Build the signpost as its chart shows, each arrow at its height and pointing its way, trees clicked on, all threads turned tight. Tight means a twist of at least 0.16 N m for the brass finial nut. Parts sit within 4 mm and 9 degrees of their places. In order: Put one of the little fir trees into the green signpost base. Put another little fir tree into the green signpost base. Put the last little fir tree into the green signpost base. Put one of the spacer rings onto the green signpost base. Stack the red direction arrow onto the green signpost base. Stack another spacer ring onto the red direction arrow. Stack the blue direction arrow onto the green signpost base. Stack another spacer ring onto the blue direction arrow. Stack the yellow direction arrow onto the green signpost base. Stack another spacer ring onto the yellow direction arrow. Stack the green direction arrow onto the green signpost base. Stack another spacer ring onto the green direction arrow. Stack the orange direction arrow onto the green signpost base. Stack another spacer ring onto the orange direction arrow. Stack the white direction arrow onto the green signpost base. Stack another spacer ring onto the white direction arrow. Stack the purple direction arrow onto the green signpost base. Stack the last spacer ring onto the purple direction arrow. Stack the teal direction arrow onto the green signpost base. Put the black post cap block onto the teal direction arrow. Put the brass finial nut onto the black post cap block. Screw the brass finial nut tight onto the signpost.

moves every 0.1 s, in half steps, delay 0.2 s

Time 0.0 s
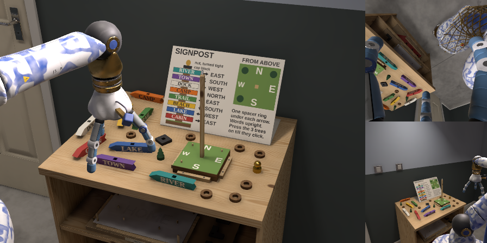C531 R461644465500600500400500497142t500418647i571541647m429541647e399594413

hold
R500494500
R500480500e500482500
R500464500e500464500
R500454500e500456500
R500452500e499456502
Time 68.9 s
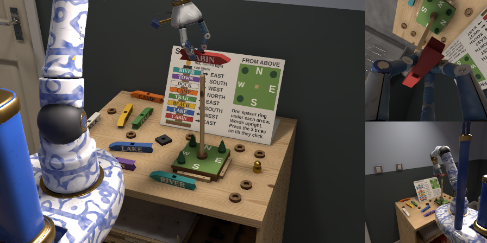C531 R507634571524595483538507592016t500477647i506511641m495511641e438565523

R498530492
R498532499
R500538500
R500546500
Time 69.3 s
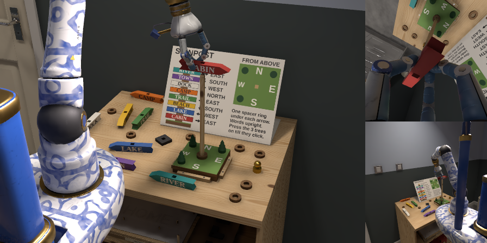C531 R507641568524595483538507592016t500477647i506511641m495511641e436563521

R500558500
R500574500
R500586500
R500592500
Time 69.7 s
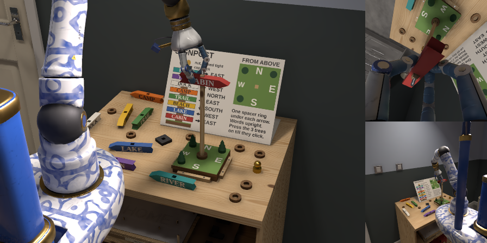C531 R507653568524595482538507592016t500477647i506511641m495511641e437565524

R498592499
R498590499
R500592500
R500592500
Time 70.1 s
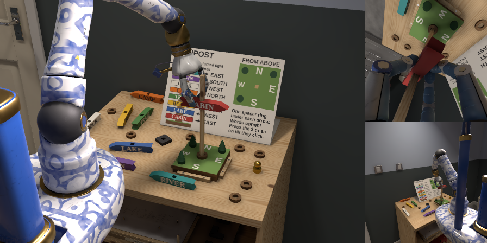C531 R507673568524595482538508592016t500477647i506511641m495511641e439570532

R498594499
R500592500e514546545
R500590500e515548543
R500584500e517546535
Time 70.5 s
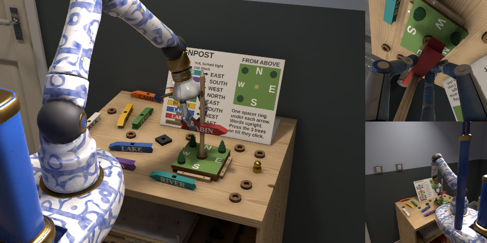C531 R507694568524595482539508592016t500477647i506511641m495511641e442578541

R500572500t500521490i487488490m513488490e517542530
R500550500t500507497i496495497m504495497e512530520
R498532499t500499500i501500500m499500500
Rt500499500m499501500
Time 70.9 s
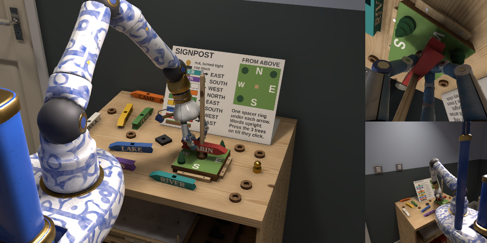C531 R507712568524595482539508592016t500477647i506511641m494511641e446589550

R500502500t500499500i502501500m499501500
Rt500498500i502501500m498501500
Rt500495499i508503501m492503501
Rt500488499i519506503m481506503
Rt500490500i519505504m481505504
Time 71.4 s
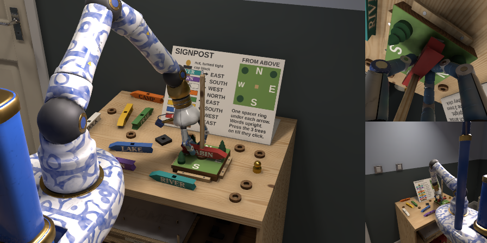C531 R507715568524595482538507592021t500474647i508512642m492513642e447592552

Rt500495500i515504503m485503503
hold
R500496500i504501501m496501501
R495484504
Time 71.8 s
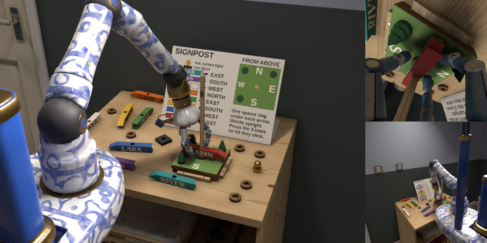C531 R507715568524595483538507592051t500463646i527517645m474517646e447592552

R490468510m498500500
R483454527502502501500
R477446549503504504500m499500500
R478454563508510509500i501500500
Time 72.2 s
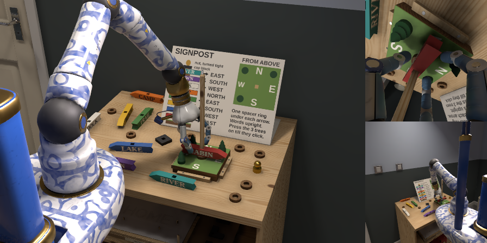C531 R506711569524595483538507592055t500464646i530518646m470518646e445589550

R484466574516516516500
R490480575519522520500
R494492572519524522500
R496506569518520521500
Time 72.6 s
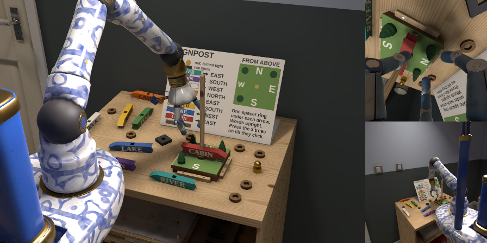C531 R501701582517598488545503589056t500464646i531518646m469518646e445586548

R502516561515516518500
R507530545510510510500
R506542526504504505500
R505546512503502502500
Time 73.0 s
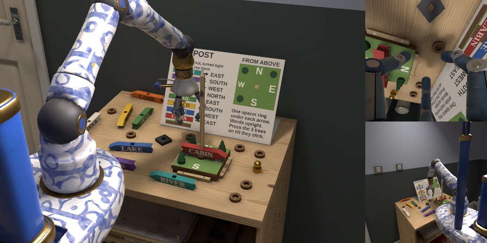C531 R499701597501600498557501582056t500464646i531518646m469518646e453592550

R503540504
R500524500
hold
R501500498500500500500
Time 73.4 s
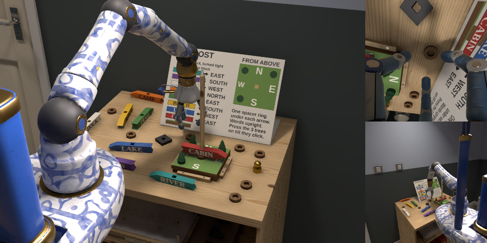C531 R500711601499600500559501580056t500464646i531518646m469518646e457599553

hold
R500502500
R500512500
R500526500
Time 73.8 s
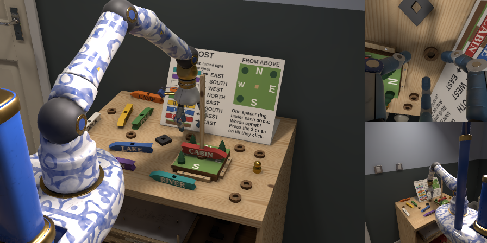C531 R500712601499600500559500580056t500464646i531518646m469518646e457599553

R500540500
R500546500
R501542498
R501534498t500502500i498498500m502499500
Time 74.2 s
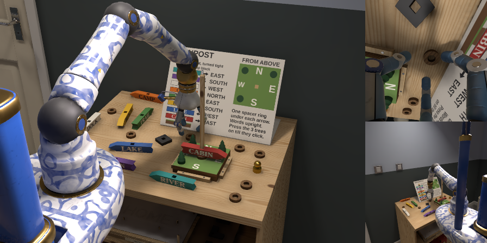C531 R500717601499600500559500580056t500464646i531518646m469518646e458603554

R500524500t500508500i493496500m507496500
R499512502t500511500i490494500m510494500
Rt500511500i491494500m510494500
R498500499t500502499i496498499m504498499
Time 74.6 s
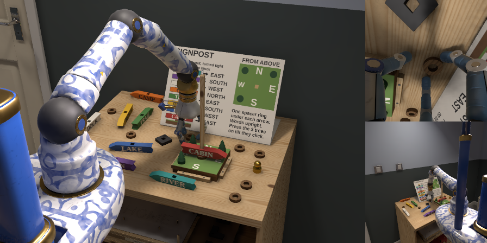C531 R500725601499600500559501580051t500466646i529517646m471517646e460608556

Rt500503498i493497497m506497497
Rt500504497i490495495m510495495
Rt500505498
hold
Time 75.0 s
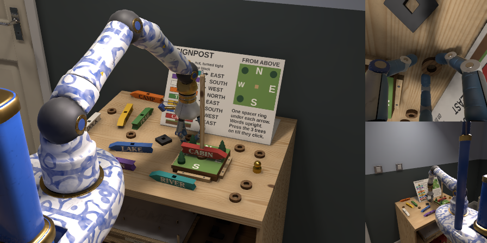C531 R500725601499600500559500580036t500475645i523513646m477512646e460608556

Rt500501500
Ri491498497m509499497
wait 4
R500484500
R501462498
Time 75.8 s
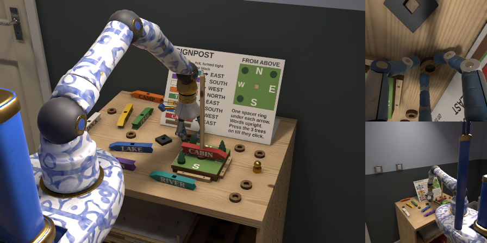C531 R500725601499600500559500580030t500479644i523510645m478509645e460608556

R501434494e483458486
R501410489500498500500
R501398482500496500500
R502394476500492500500
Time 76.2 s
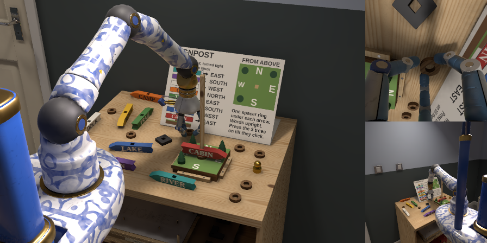C531 R500717600499600501559500580030t500479644i523510645m478509645e458602554

R502394471500490500500
R502396471500492500500
R502394471500492500500
R504396472500490500500
